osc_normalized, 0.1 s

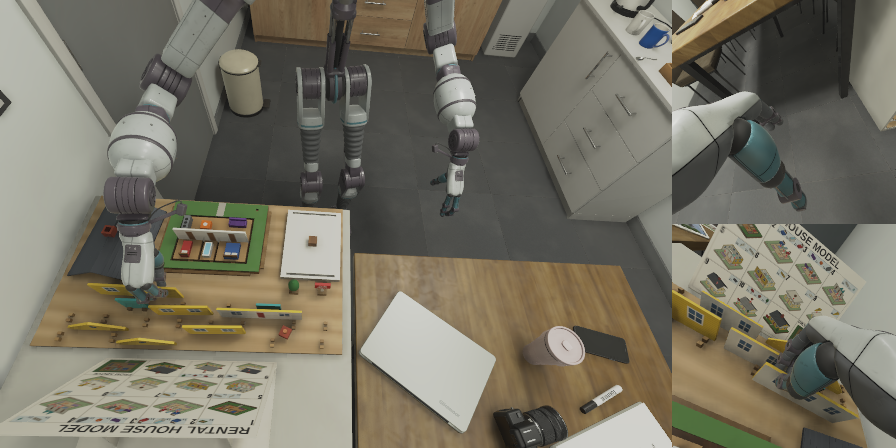R 608 -585 840, 9 -2 -100, 97 -22 9, 0, tips 21 47 153, 33 68 155, 10 68 154. L 304 390 620, -14 -9 -99, -99 -3 15, 119, tips 22 14 152, 30 -130 154, 6 -130 154. Base. Camera 964 -267 1661, -49 17 -85, 20 98 8

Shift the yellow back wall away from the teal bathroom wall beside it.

[-0.024, 0.005, 0.015, 0.006, 0.019, 0.000, 1.00, 0.000, 0.000, 0.000, 0.000, 0.000, 0.000, 0.000, 0.000, 0.000, 0.000, 0.000, 0.000, 0.000, 0.000, 0.000, -1.00, 0.000, 0.000, 0.000, 0.000, 0.000, 0.000, 0.000, 0.000, 0.000, 0.000, 0.000, 0.000]
